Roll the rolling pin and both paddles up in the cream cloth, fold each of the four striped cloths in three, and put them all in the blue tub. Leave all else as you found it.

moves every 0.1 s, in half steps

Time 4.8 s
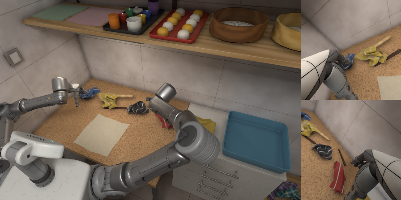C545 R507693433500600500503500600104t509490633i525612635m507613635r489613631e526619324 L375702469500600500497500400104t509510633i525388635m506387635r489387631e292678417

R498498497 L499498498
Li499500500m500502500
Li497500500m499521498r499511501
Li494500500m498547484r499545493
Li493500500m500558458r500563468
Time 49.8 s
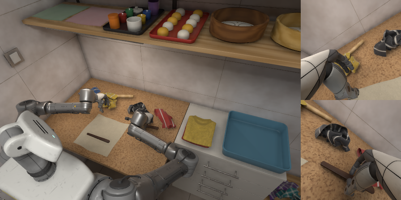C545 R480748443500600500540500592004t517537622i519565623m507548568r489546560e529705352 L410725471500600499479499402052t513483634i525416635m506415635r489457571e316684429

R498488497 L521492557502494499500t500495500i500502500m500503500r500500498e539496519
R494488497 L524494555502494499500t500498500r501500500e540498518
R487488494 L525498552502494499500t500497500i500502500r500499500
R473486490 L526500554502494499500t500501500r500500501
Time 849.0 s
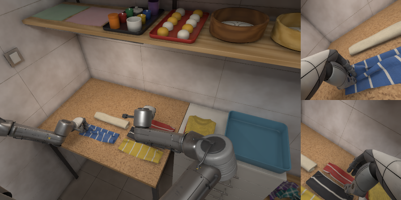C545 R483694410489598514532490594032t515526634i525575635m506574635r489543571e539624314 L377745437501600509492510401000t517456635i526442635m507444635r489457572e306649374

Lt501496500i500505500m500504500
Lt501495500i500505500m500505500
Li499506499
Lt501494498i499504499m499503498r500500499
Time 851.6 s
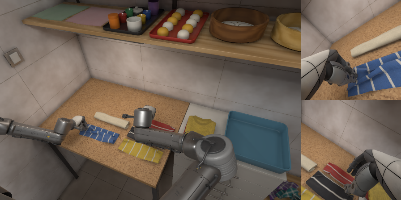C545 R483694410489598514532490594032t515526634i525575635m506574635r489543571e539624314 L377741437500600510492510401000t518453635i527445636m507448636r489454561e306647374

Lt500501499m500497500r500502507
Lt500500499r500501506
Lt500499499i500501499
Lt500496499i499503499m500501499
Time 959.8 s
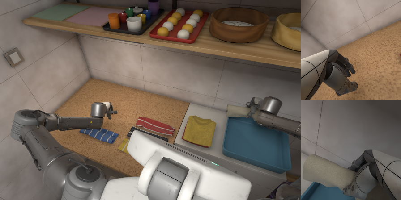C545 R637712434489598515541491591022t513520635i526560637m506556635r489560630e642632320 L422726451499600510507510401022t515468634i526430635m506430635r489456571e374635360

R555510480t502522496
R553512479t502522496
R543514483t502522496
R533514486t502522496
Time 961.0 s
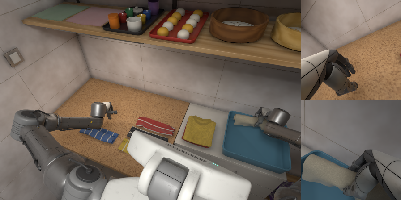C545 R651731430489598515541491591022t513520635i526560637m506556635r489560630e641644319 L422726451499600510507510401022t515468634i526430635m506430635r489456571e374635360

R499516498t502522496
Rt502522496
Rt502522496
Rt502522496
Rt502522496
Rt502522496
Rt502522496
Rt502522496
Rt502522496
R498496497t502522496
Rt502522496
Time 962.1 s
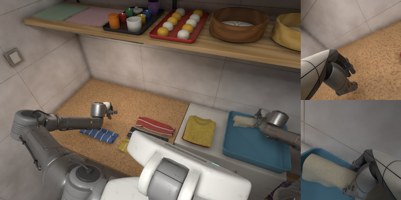C545 R651733430489598515541491591022t513520635i526560637m506556635r489560630e641646320 L422726451499600510507510401022t515468634i526430635m506430635r489456571e374635360

Rt502522496
Rt502522496
Rt502522496
Rt502522496
Rt502522496
Rt502522496
Rt502522496
Rt502522496
Rt502522496
Rt502522496
Rt502522496
Rt502522496
Rt502522496
Rt502522496
Rt502522496
Rt502522496
Rt502522496
Rt502522496
Rt502522496
Rt502522496
Rt502522496
Rt502522496
Rt502522496
Rt502522496
Rt502522496
Rt502522496
Rt502522496
Rt502522496
Rt502522496
Rt502522496
Rt502522496
Rt502522496
Rt502522496
Rt502522496
Rt502522496
Rt502522496
Rt502522496
Rt502522496
Rt502522496
Rt502522496
Rt502522496
Rt502522496
Rt502522496
Rt502522496
Rt502522496
Rt502522496
Rt502522496
Rt502522496
Rt502522496
Rt502522496
Rt502522496
Rt502522496
Rt502522496
Rt502522496
Rt502522496
R499500498t502522496
R499504498500502500500t502522496
R499508498t502522496
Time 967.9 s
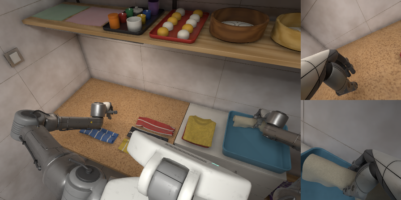C545 R651734431489598515542491590022t513520635i526560637m506556635r489560630e641647320 L422726451499600510507510401022t515468634i526430635m506430635r489456571e374635360

R499510498500502500500t502522496
R499512498500502500500t502522496
R501516497t502522496
R502516496500504500500t502522496
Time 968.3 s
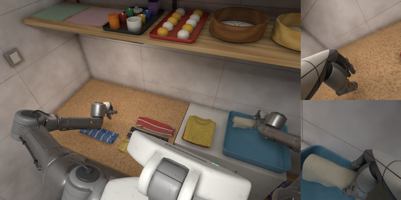C545 R651737431489598515543491590022t513520635i526560637m506556635r489560630e640649321 L422726451499600510507510401022t515468634i526430635m506430635r489456571e374635360

R500516496t502522496
R498514497t502522496
R497512495500502500500t502522496
R496512489t502522496
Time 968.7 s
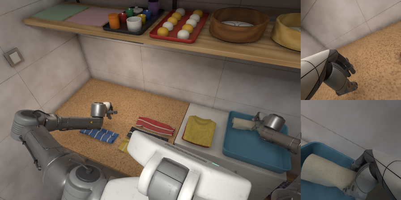C545 R651741430490598515545491589022t513520635i526560637m506556635r489560630e639652321 L422726451499600510507510401022t515468634i526430635m506430635r489456571e374635360

R494512485t502522496
R494510485t502522496
R494510485498502501500t502522496
R494512485497502499500t502522496
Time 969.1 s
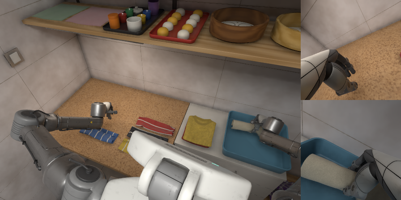C545 R650743428490598515546492589022t513520635i526560637m506556635r489560630e639655319 L422726451499600510507510401022t515468634i526430635m506430635r489456571e374635360

R495510487497500499500t502522496
R494508490497500499500t502522496
R495506491497500499500t502522496
R496504493497500499500t502522496
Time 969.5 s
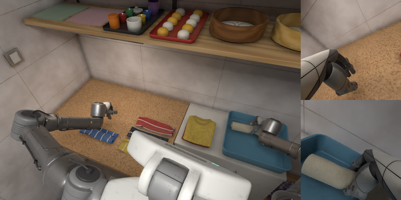C545 R649745426490599513546493589022t513520635i526560637m506556635r489560630e639656318 L422726451499600510507510401022t515468634i526430635m506430635r489456571e374635360

Rt502522496
Rt502522496
Rt502522496
Rt502522496
Rt502522496
Rt502522496
Rt502522496
Rt502522496
Rt502522496
Rt502522496
Rt502522496
Rt502522496
Rt502522496
Rt502522496
Rt502522496
Rt502522496
Rt502522496
Rt502522496
Rt502522496
Rt502522496
Rt502522496
Rt502522496
Rt502522496
Rt502522496
Rt502522496
Rt502522496
Rt502522496
Rt502522496
Rt502522496
Rt502522496
Rt502522496
Rt502522496
Rt502522496
Rt502522496
Rt502522496
Rt502522496
Rt502522496
Rt502522496
Rt502522496
Rt502522496
Rt502522496
Rt502522496
Rt502522496
Rt502522496
Rt502522496
Rt502522496
Rt502522496
Rt502522496
Rt502522496
Rt502522496
Rt502522496
Rt502522496
Rt502522496
Rt502522496
Rt502522496
Rt502522496
Rt502522496
Rt502522496
Rt502522496
R499500498t502522496
R499504498t502522496
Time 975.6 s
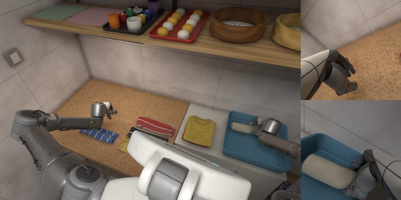C545 R649746426490599512546494589022t513520635i526560637m506556635r489560630e639656319 L422726451499600510507510401022t515468634i526430635m506430635r489456571e374635360

R499506498499500498500t502522496
R501504497t502522496
R499504498t502522496
R498506497t502522496
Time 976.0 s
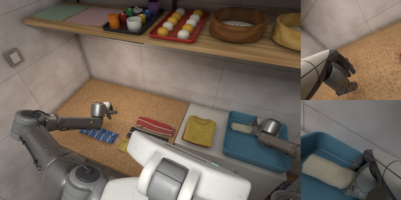C545 R649747426491599511546494589022t513520635i526560637m506556635r489560630e638656319 L422726451499600510507510401022t515468634i526430635m506430635r489456571e374635360

R501498497t502522496
Rt502522496
R499498498t502522496
Rt502522496
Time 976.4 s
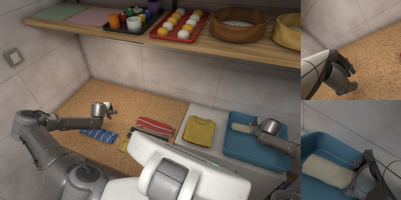C545 R649747426491599511546494589022t513520635i526560637m506556635r489560630e638656319 L422726451499600510507510401022t515468634i526430635m506430635r489456571e374635360

Rt502522496
Rt502522496
Rt502522496
Rt502522496
Rt502522496
Rt502522496
Rt502522496
Rt502522496
Rt502522496
Rt502522496
Rt502522496
Rt502522496
Rt502522496
Rt502522496
Rt502522496
Rt502522496
Rt502522496
Rt502519497i498490497m500500499r500503501
R500498496t500507499i499507500m500515502r500515502
Rt499494500i500523500m500531502r500523502
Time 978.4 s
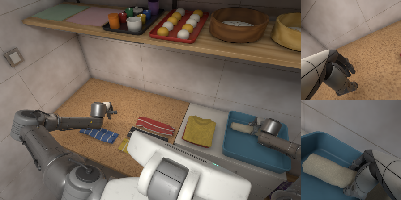C545 R649747426491599511546494589027t514522634i526565637m507565636r488569632e639656319 L422726451499600510507510401022t515468634i526430635m506430635r489456571e374635360

R500498496499500498500t498489499i499525499m500533500r500525500
Rt498485500i498524498
R498498497t498490499i499514498r500512499
Rt500497500i499506499r500506500
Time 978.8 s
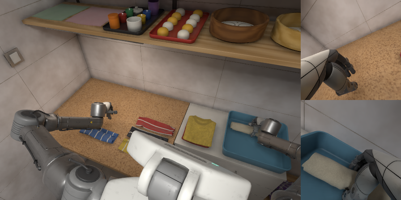C545 R649747426492599511546494589069t512508634i525592635m507593635r488592631e639656319 L422726451499600510507510401022t515468634i526430635m506430635r489456571e374635360

R498498497r500503500
Rt500502500
R498496497499500498500
hold
hold
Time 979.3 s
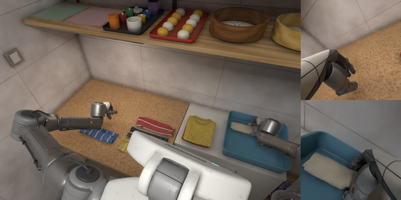C545 R649747426492599510546494589068t512509634i524593635m507593635r488593632e639656319 L422726451499600510507510401022t515468634i526430635m506430635r489456571e374635360

R500498496
hold
hold
R500498496499500498500
hold
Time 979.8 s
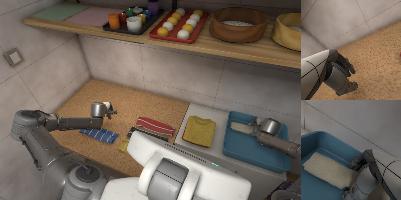C545 R649747425493599510546494589068t512509634i524593635m507593635r488593632e639656319 L422726451499600510507510401022t515468634i526430635m506430635r489456571e374635360

hold
R498496497
hold
hold
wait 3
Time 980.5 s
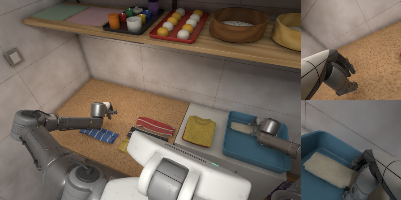C545 R649747425493599510546494589068t512509634i524593635m507593635r488593632e639655319 L422726451499600510507510401022t515468634i526430635m506430635r489456571e374635360

R499490498
R498482497
R498472497501500497500
R498466497
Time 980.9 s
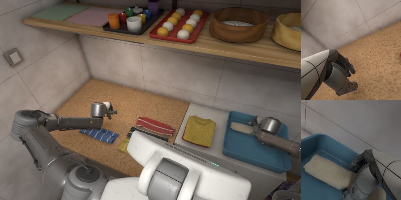C545 R648743425495599510545494589068t512509634i524593635m507593635r488593632e640654318 L422726451499600510507510401022t515468634i526430635m506430635r489456571e374635360

R498462497
R500458496
R498458497
R498456497
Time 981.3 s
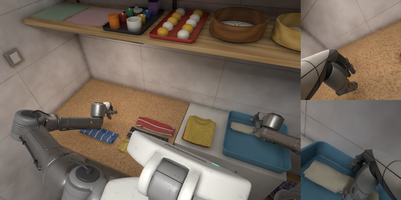C545 R648736425495599510546493589068t512509634i524593635m507593635r488593632e642648316 L422726451499600510507510401022t515468634i526430635m506430635r489456571e374635360

R495456496
R494456494e505466502
R491456496
R490458494
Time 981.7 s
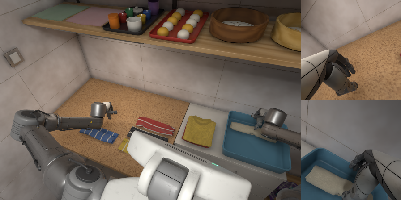C545 R647726424495599510546493589068t512509634i524593635m507593635r488593632e644641315 L422726451499600510507510401022t515468634i526430635m506430635r489456571e374635360

R487458494
R485458494
R487460494498500501500
R487466494
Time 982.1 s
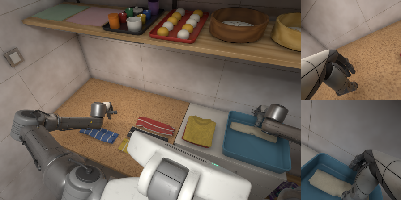C545 R644719424494599510546494589068t512509634i524593635m507593635r488593632e646636313 L422726451499600510507510401022t515468634i526430635m506430635r489456571e374635360

R489472493
R490478494
hold
hold
